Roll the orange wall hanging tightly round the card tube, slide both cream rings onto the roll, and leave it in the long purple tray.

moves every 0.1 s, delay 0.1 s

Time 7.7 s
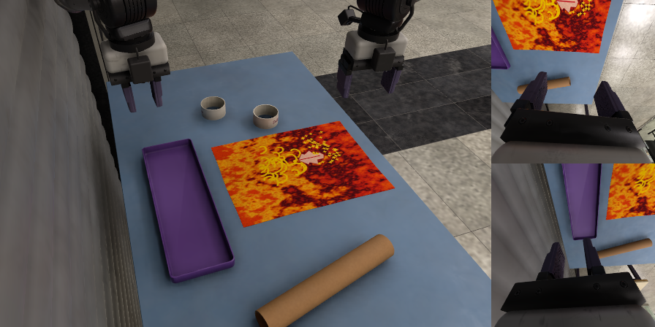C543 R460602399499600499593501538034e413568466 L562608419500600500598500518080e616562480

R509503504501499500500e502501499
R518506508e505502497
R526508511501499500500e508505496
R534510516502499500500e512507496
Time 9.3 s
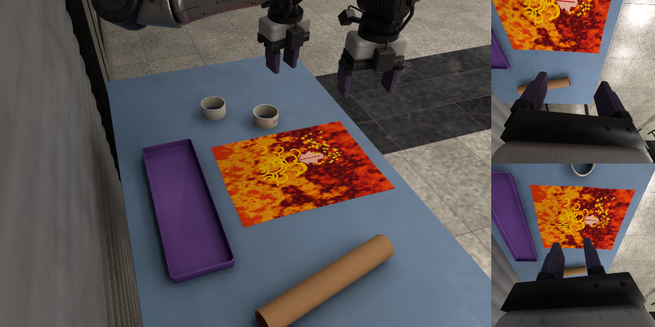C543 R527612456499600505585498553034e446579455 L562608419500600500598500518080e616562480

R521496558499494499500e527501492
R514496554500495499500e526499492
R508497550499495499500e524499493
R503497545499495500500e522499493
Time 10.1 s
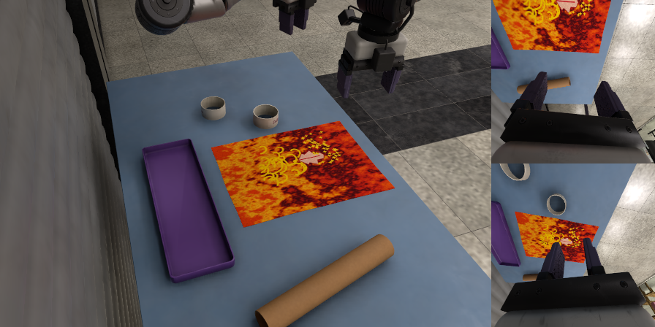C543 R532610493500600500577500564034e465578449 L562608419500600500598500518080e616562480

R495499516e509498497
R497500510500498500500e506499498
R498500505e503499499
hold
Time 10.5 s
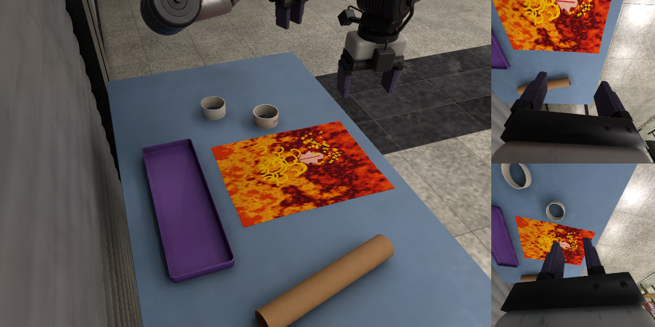C543 R531609498500600500575500566034e467578448 L562608419500600500598500518080e616562480

hold
hold
B500500497
B500500487
B500500472
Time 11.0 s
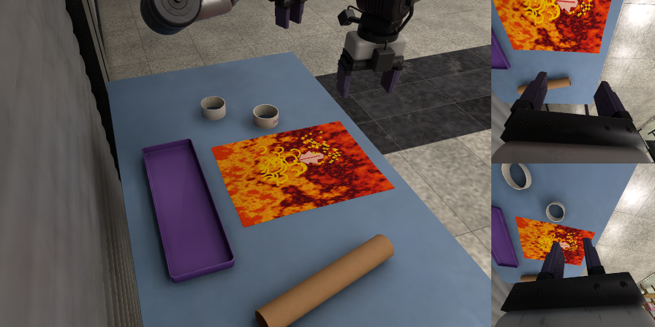C543 R531609498500600500575500566034e467578448 L561608419500600500599500517080e616562480

B500500455
B500500442
B500500433
B500500429
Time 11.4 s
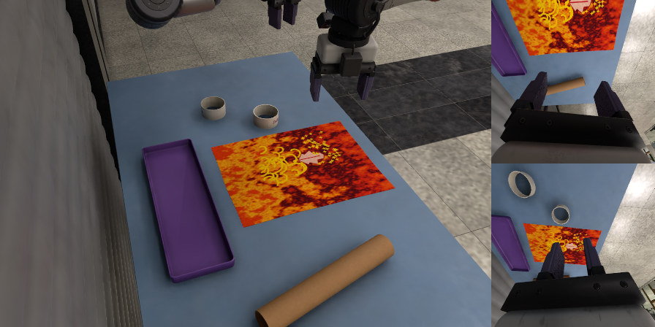C543 R525609497500600500585500553034e454578458 L542608414500600500600500501080e606562465

B500500430
B500500436
B500500445
B500500459
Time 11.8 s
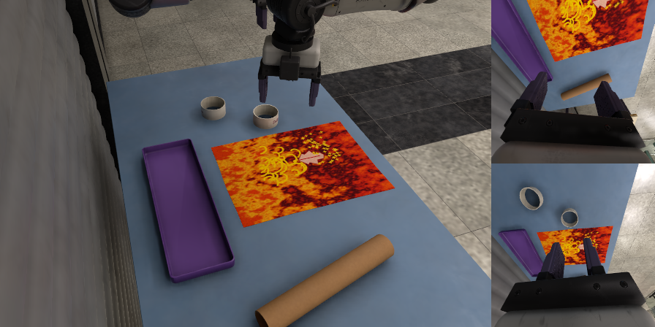C543 R518609497500600500593500536034e441578472 L519608412500600500598500482080e591562450

B500500476
hold
hold
hold
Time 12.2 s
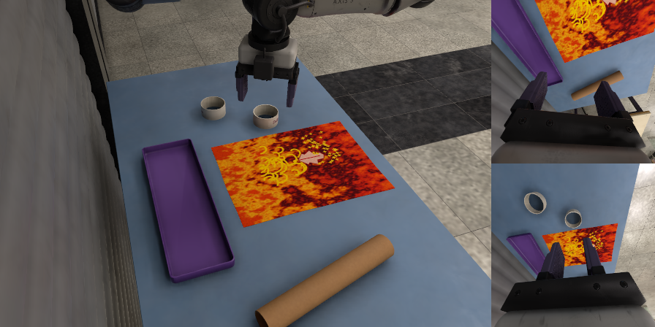C543 R516609497500600500595500532034e438578476 L514608412500600500598500478080e588562448

hold
hold
R500501500 L500501500
R500504500e500504500 L500504500e500504500
R500510500e500510500 L500510500e500510500
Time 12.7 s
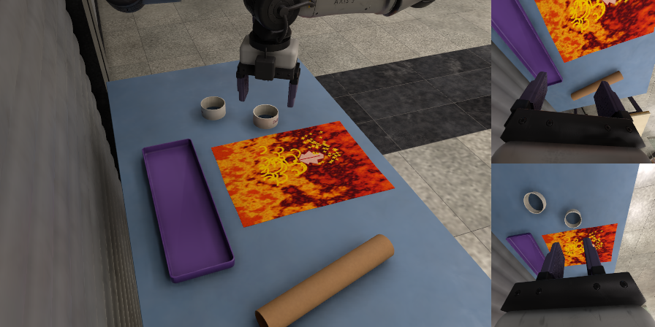C543 R516610497500600500595500532034e439578476 L514608412500600500598500478080e588562448

R500516500e500517500 L500516500e500516500
R500520500e500520500 L500521500e500520500
R500525500e499522501 L500525500e499523501
R500527500e499522501 L500526500e499523501
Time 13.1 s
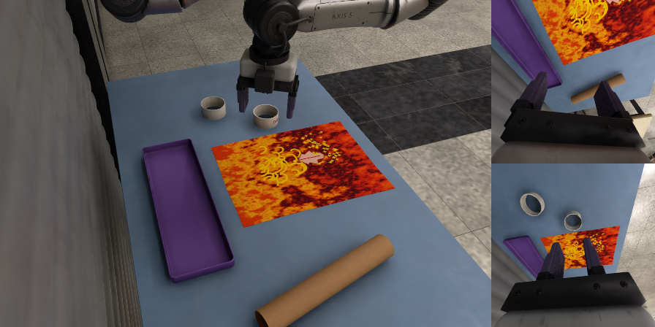C543 R516618497500600500595500532034e438586476 L514617412500600500598500478080e588570448

R500525500e499522501 L500524500e500522501
R500521500e500521500 L500521500e500521500
R500520500e500521500 L500521500e500521500
R500520500e500521500 L500520500e500521500
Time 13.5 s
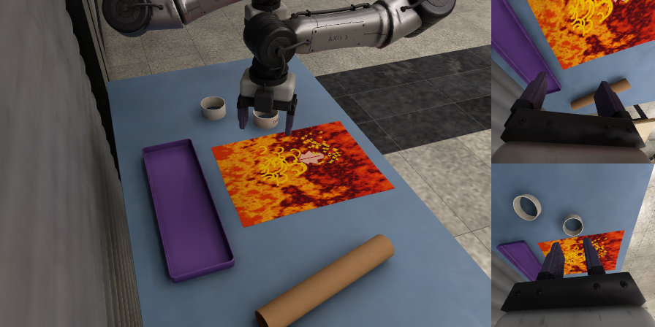C543 R516628497500600500595500532034e438595476 L514627412500600500598500478080e588580448

R500521500e500521500 L500520500e500521500
R500522500e500521500 L500521500e500521500
R500520500e500521500 L500521500e500521500
R500520500e500521500 L500521500e500521500
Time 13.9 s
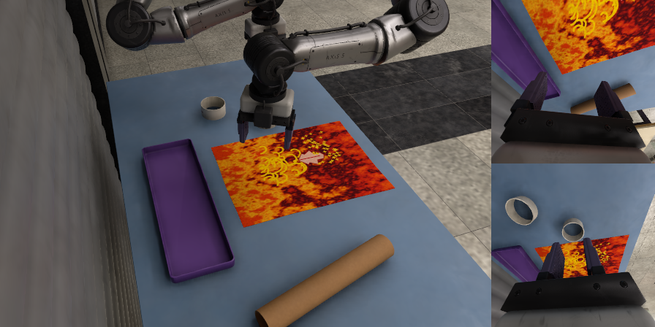C543 R516637497500600500595500532034e438604476 L514636412500600500598500478080e588588448

R500521500e500521500 L500521500e500521500
R500521500e500521500 L500521500e500521500
R500520500e500521499 L500520500e500520500
R500520500e500521499 L500520500e500521499
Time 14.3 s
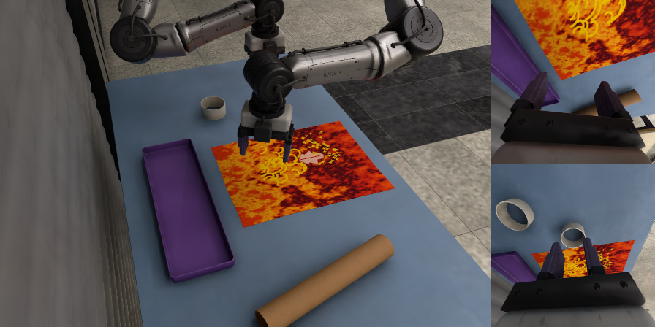C543 R516646497500600500595500532034e438613476 L514644412500600500598500478080e588597448

R500521500e500522500 L500520500e500521500
R500521500e500521500 L500521500e500521500
R500520500e500521500 L500520500e500520500
R500516500e501520498 L500516500e501519499
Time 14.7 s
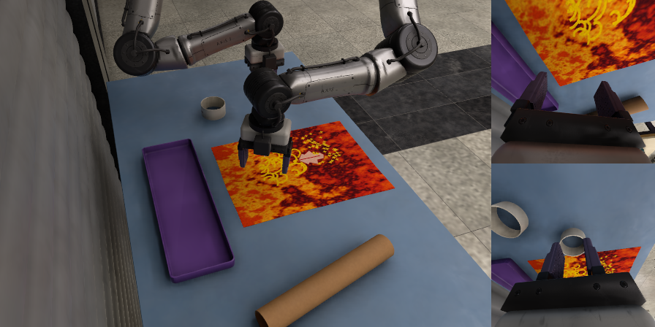C543 R516653497500600500595500532034e438619476 L514652412500600500598500478080e588604448

R500510500e501516498 L500510500e501515498
R500504500
R500501500
hold
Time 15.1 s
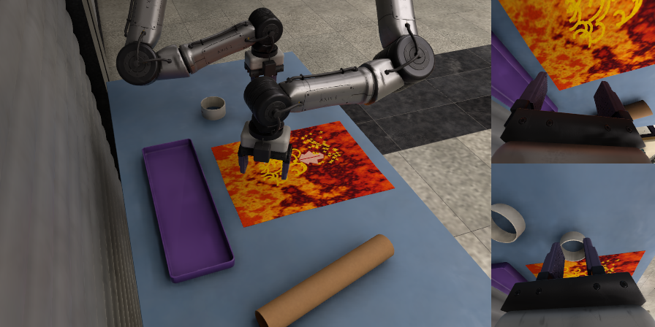C543 R516657497500600500595500532034e439625476 L514655412500600500598500478080e588610447

hold
hold
L514508486500507500500
L529514471500513500500
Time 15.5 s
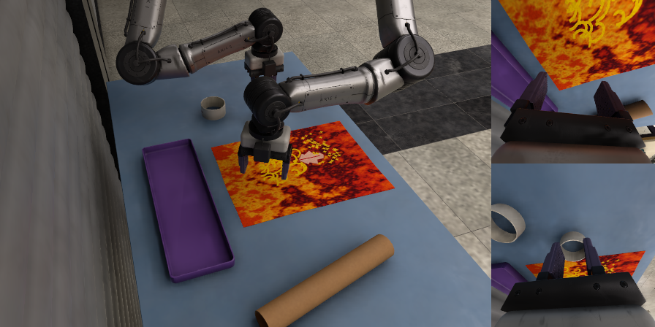C543 R516657497500600500595500532034e439625476 L516657411500600500597500474080e589609447

L539512462500516500500
L539505462500518500500
L538501462500518500500
L538501462500518500500
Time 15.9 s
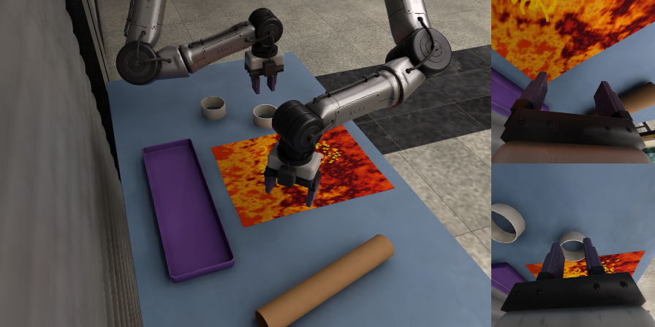C543 R516657497500600500595500532034e439625476 L530660397500600500589500454080e594605445

L539501462499518500500
L539501462499518500500
L539501462500517500500
L538501462500518500500
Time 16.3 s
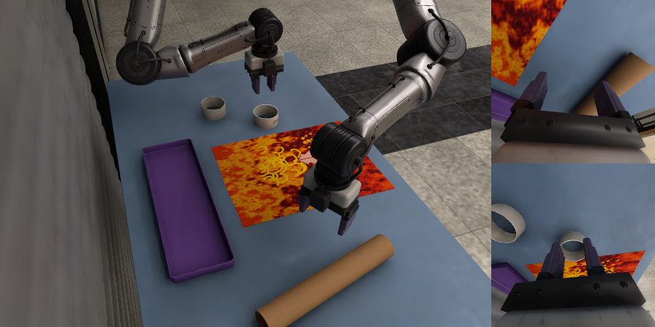C543 R516657497500600500595500532034e439625476 L548660379500600500572500431080e598598441

L538501462500518500500
L536501465499517500500
L523500478499511500500
L508500492
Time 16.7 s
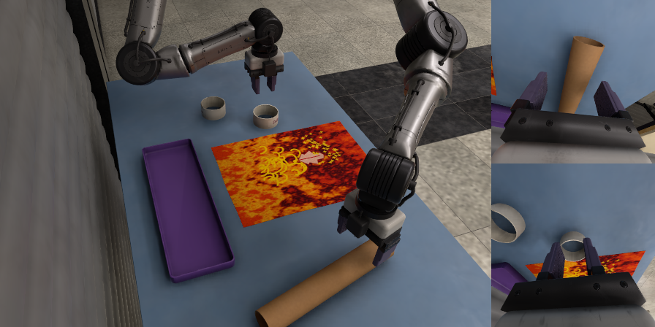C543 R516657497500600500595500532034e439625476 L562660366500600500555500417080e594593438

hold
hold
L500511499500500500496
L500521499
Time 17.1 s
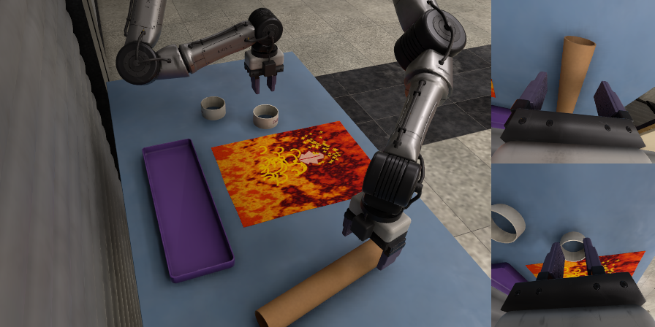C543 R516657497500600500595500532034e439625476 L562662365500600500555500416080e593593438

L498526500
L499524500500500500488
L500521500
L500517500
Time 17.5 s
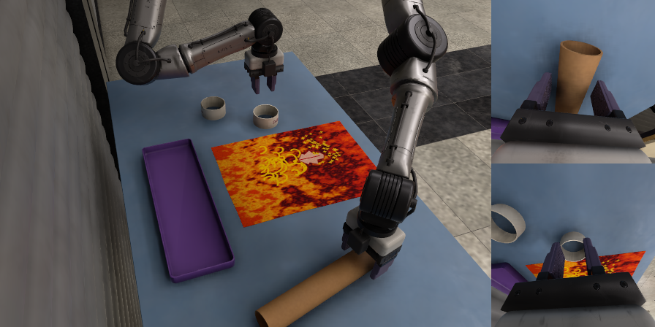C543 R516657497500600500595500532034e439625476 L562671365500600500555501416064e586595438

L500510500
L500504500
hold
L500500500500500499477
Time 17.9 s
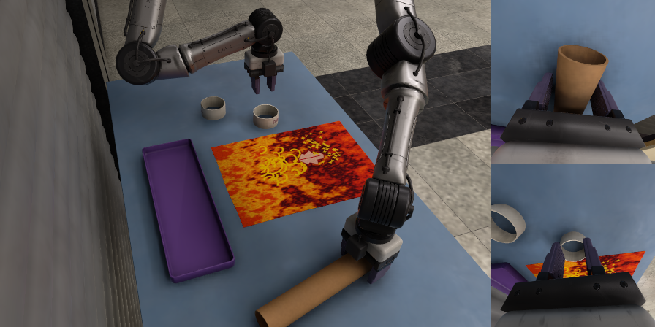C543 R516657497500600500595500532034e439625476 L562675365500600500555500416064e581596438

hold
hold
hold
hold
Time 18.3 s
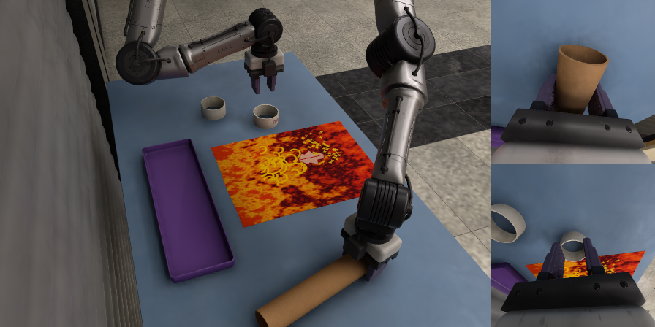C543 R516657497500600500595500532034e439625476 L562675365500600500555500416049e580596438

hold
L500499501
L499492507500497500491
L498484514500494500500e544502506
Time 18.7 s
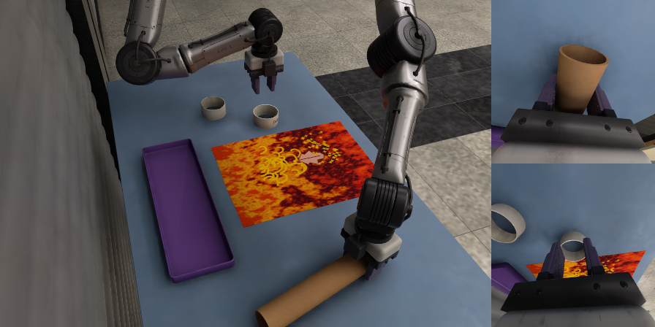C543 R516657497500600500595500532034e439625476 L561673366501600500556500417048e584597438

L498480519500492501500e547501508
L497480524500491501500
L494482532500488501500
L493486540500485500500
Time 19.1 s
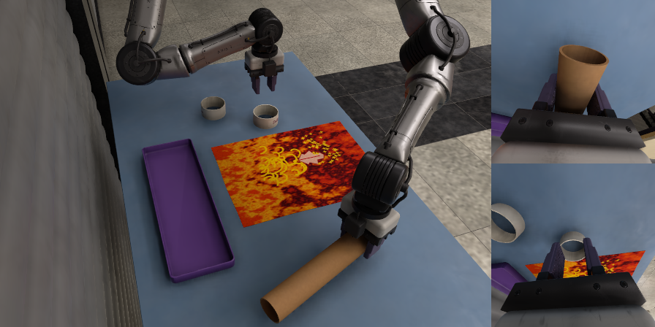C543 R516657497500600500595500532034e439625476 L560666374501600499565499424048e599597441

L493493546501482500500
L493498547501481501500
L492501548501481501500
L492501548500481501500
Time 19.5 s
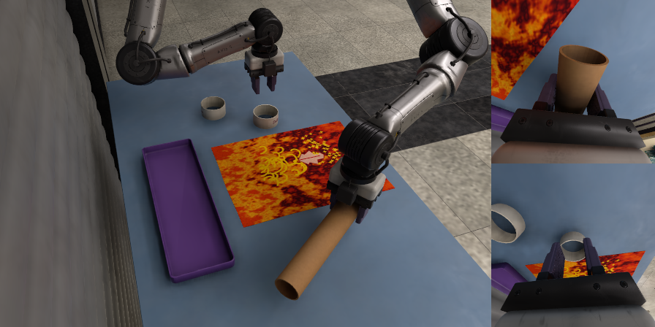C543 R516657497500600500595500532034e439625476 L557663395500600500584500445048e615603451

L493501548500481500500e519511519
L493501548501481500500e516510519
L492501547501481500500e513511519
L492501547500481500500
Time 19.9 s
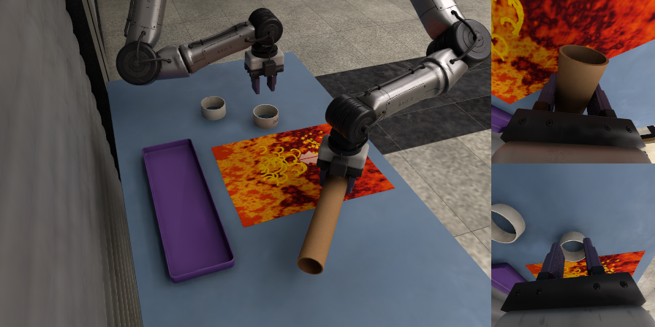C543 R516657497500600500595500532034e439625476 L554664415500600500596499471048e622607459

L492501547500481500500
L493500547501481500500
L492500547500481501500
L492501547500481500500
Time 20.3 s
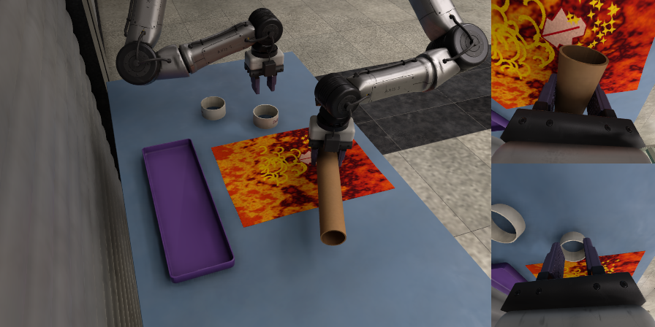C543 R516657497500600500595500532034e439626476 L551664434500600500600500498048e625613468

L492501547500481500500
L492502546500482500500
L493504543500484500500
L494509539501487500500e500512521
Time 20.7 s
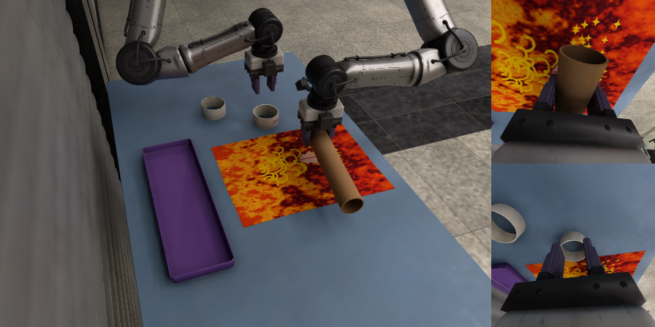C543 R516657497500600500595500532034e439626476 L548664451500600500598500521048e626619476

L495516532501492500500e499510518
L496520524500497500500e499509515
L497520515
L499515507
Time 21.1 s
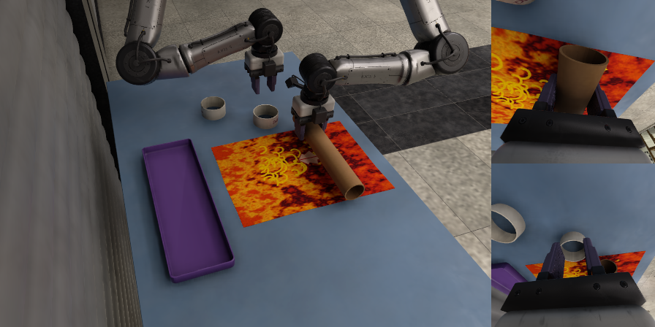C543 R516657497500600500595500532034e439625476 L546671464500600500595500531048e625623484

L500508502
hold
hold
L500500499500500500514
hold
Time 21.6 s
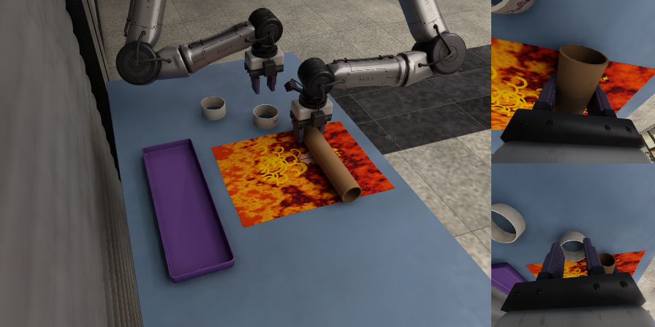C543 R516657497500600500595500532034e439626476 L546674465500600500595500531048e625625486

hold
hold
hold
hold
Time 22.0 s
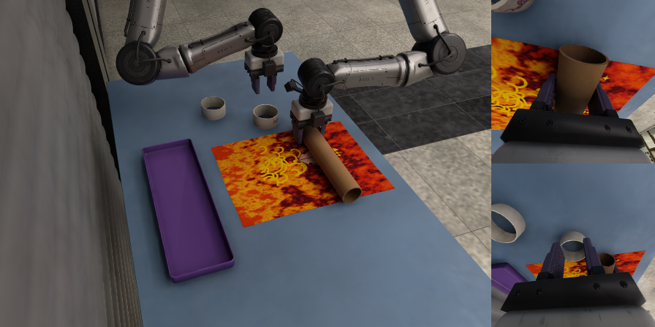C543 R516657497500600500595500532034e439626476 L546674465500600500595500531057e625624486

L500499501
L500485501
L501464500500500500472
R515500494 L509462491
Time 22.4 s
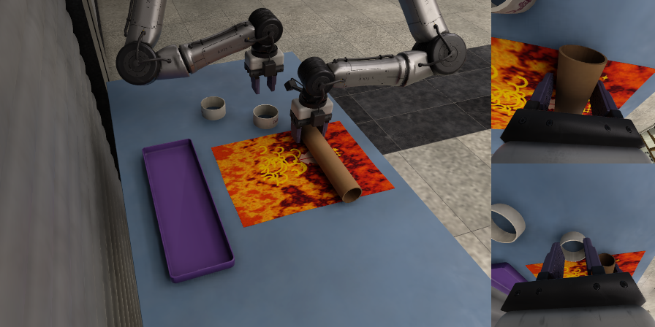C543 R516657497500600500595500532034e439626476 L546670465500600500595500531062e625624484

R535501486 L521476480
R550500481 L534491471
R553500480e549499489 L540498466e529474496
R551500480e549496490 L540501465e528474497
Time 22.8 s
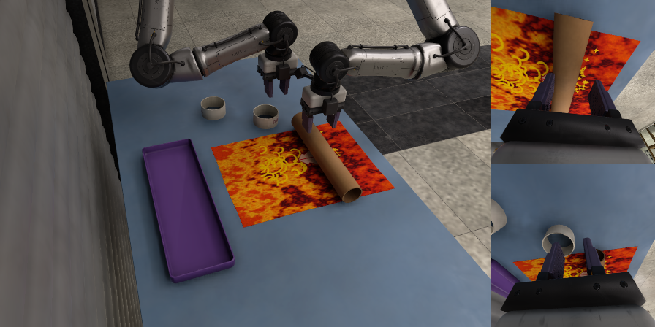C543 R528657492500600500595500532034e450627473 L554661458500600500595500531054e631618482

R550501480e547494492 L539502464e525476499
R550502481e546494495 L540502465e521478500
R548505482e543493498 L541502464e518479500
R543512483e538493500 L539503465e515482500
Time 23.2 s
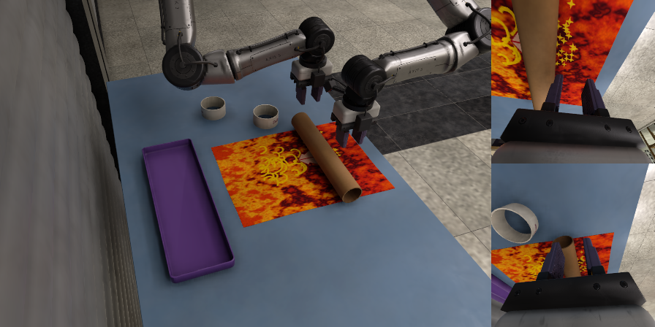C543 R549658484500600500595500532034e470625470 L570662443500600500595500531034e642608481

R538518485 L537505467e511485499
R532524488 L528514475
R528529490 L518524485
R520530493 L507529494
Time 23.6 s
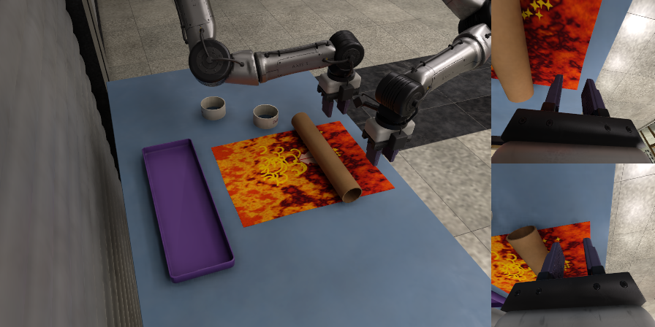C543 R567666477500600501595500532034e487622472 L586666429500600500595500531034e646603481

R511526495499501500500 L501527499
R504517498 L499518500
hold
hold
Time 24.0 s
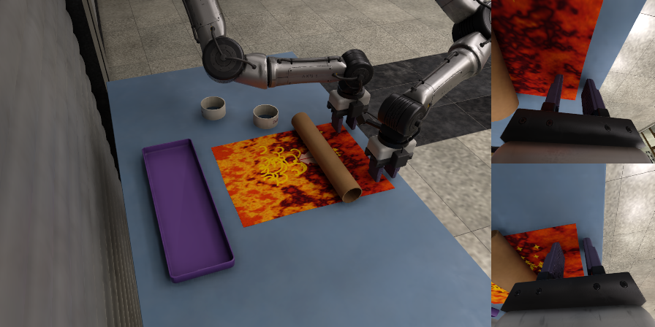C543 R572675476499600500595501531034e491623475 L587675428500600501595500531034e644606482

hold
hold
R500501500
R500502500 L500500500500499500500
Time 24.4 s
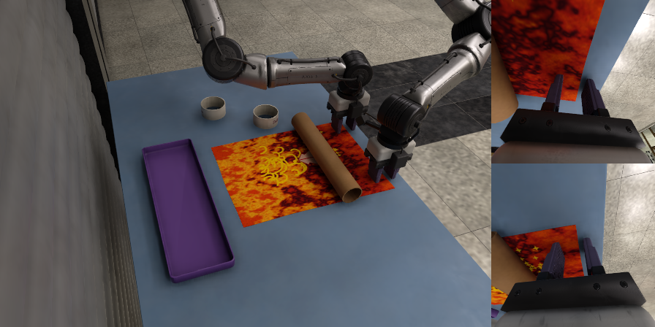C543 R572675476500600500595500531034e490623475 L587675428500600500595500531034e644606482

R500502500 L500501500
R500503500
R499503500 L500501500
R499503500
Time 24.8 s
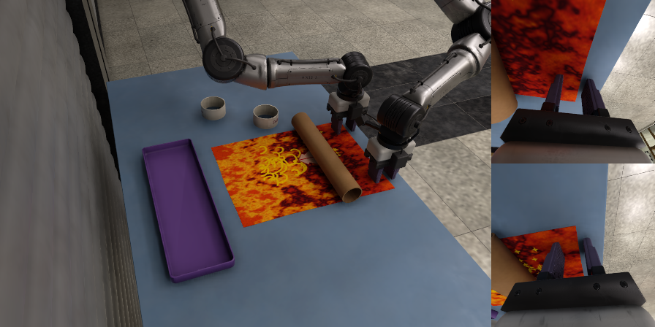C543 R572676476500600500595500531034e490623475 L587675428500600500595500532034e644606482

L500501500
R500503500
hold
R499502500500500500466 L500501500500500500466
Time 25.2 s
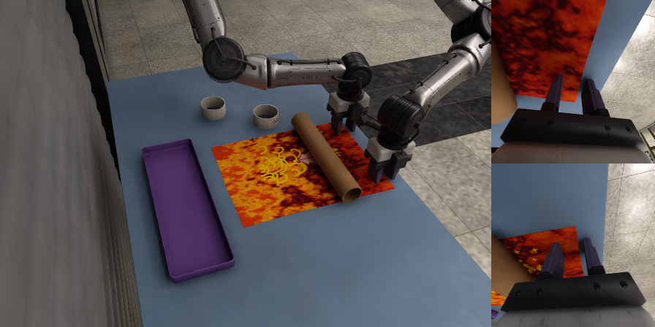C543 R572676476500600500595501531035e491623475 L587676428500600500595500532034e644606482

hold
hold
hold
hold
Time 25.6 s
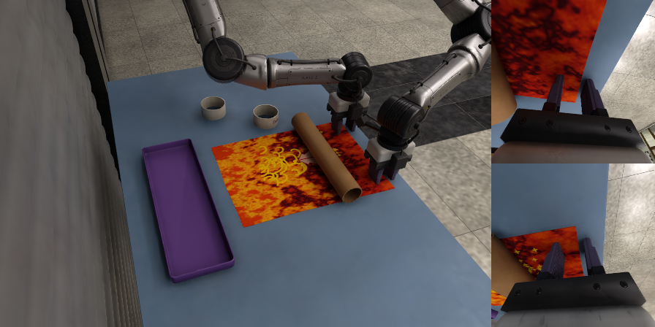C543 R572676476499600500595501531030e490623475 L587676428500600500595500532027e644606482

hold
hold
hold
L500501501
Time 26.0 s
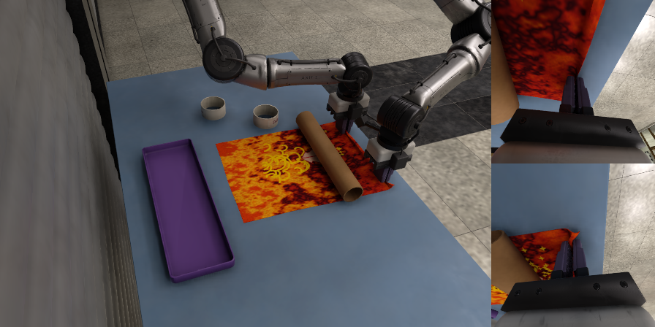C543 R572676475500600500595501531006e490623475 L587676428500600500595500532002e644606482

hold
L500502501
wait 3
L500501501
Re501492490
Re502485481
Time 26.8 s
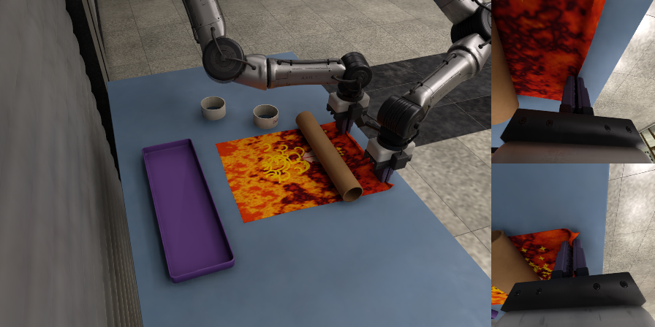C543 R572676475500600500595500531006e490623475 L587676428500600500595500532002e644606482

R500502500e504481478
R500502500501500500500e505481480
R505501502501501500500e509485489 L506500502500502500500
R513499505501503500500e514492500 L513498504500504500500
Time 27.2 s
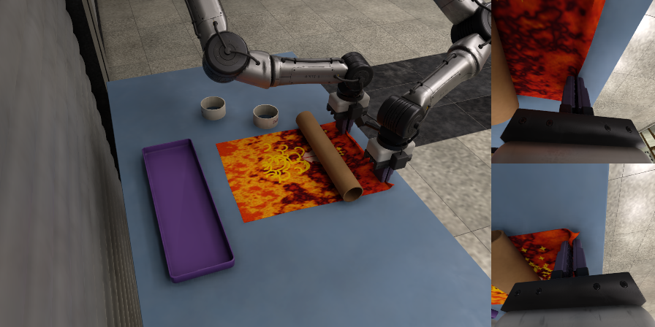C543 R572676475500600500595500531006e492616467 L587676428500600500595500532002e644606482

R512489505500503500500 L512487504
R502476502 L502474501
R488467495 L487464495
R479465492 L478461492
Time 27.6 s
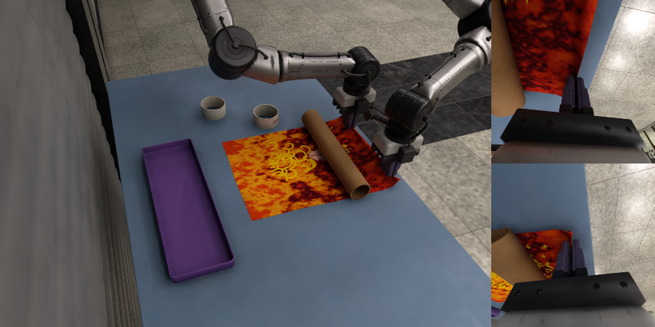C543 R575671477500600500596500528003e495613465 L590671430500600500596500528002e647602483

R475468493 L471464491500501500500
R470475493501500500500e471492481 L467472490
R466485491e468494484 L463483489
R465494490e467497488 L461493489
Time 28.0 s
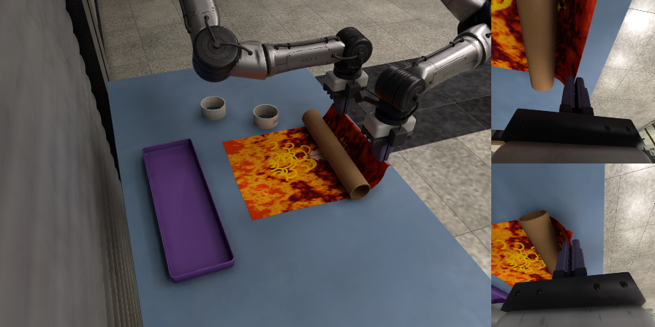C543 R565658474500600500596500528003e485610458 L580656426500600500596500528002e643603476

R469503491e470500493 L464503490
R473510493e473502497 L469512491
R474511493e474502498 L472514492
R474509493e473500498 L473511492
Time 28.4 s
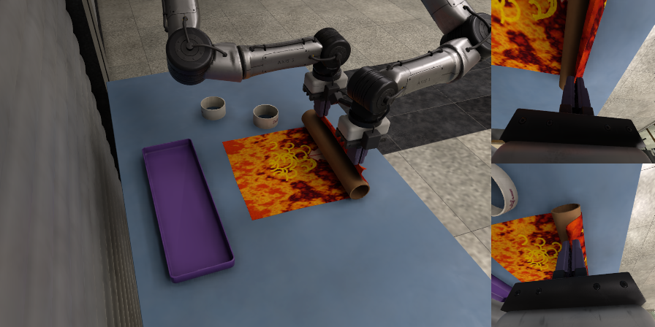C543 R551659470500600500596500528003e469609454 L563657421500600501596500528002e629610467

R473509492 L473511492
R473512492 L474514492
R478514494 L480519494
R488514497500500500515 L489521497500500500516
